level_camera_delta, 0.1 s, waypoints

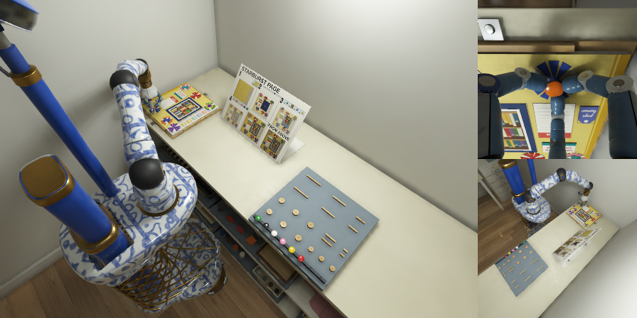R -458 957 1096, 1 100 0, -23 0 97, 18, tips 0 -21 132, 12 8 133, -12 8 133. Base. Camera 983, 0 79 62, 100 0 0

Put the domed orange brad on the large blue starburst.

R500503500501500501485t500501500i499498498m502498499 B500500500
